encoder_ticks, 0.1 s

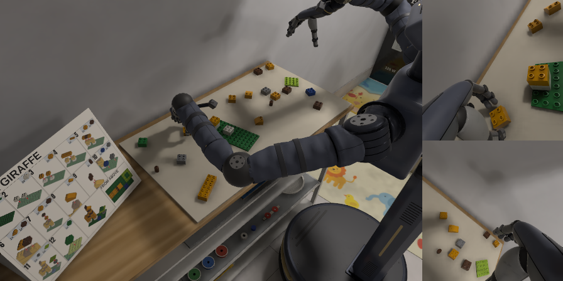R joints 108 42 -76 115 78 -97 71, 494 -134 298, 0 0 -100, 100 0 0, 96, tips 15 -12 123, 21 106 124, 4 106 125, -13 107 122, -28 104 102. L joints 63 50 -59 72 84 -60 -23, 655 325 39, 0 0 -100, -81 59 0, 44, tips 15 -18 124, 24 -76 125, 7 -76 125, -10 -40 66, -21 -39 59. Torso joints 569. Camera -72 937 889, 50 -51 -70, -71 -70 0
3277,2532,1185,3362,2935,945,2851,96,15,-12,123,21,106,124,4,106,125,-13,107,122,-28,104,102,2769,2617,1382,2864,3007,1371,1789,44,15,-18,124,24,-76,125,7,-76,125,-10,-40,66,-21,-39,59,569

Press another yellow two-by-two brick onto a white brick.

3277,2532,1185,3362,2935,946,2851,96,15,-12,123,21,106,124,4,106,125,-13,107,122,-28,104,102,2758,2614,1381,2859,3003,1384,1786,38,15,-23,124,24,-73,125,6,-74,125,-10,-40,66,-21,-39,59,569
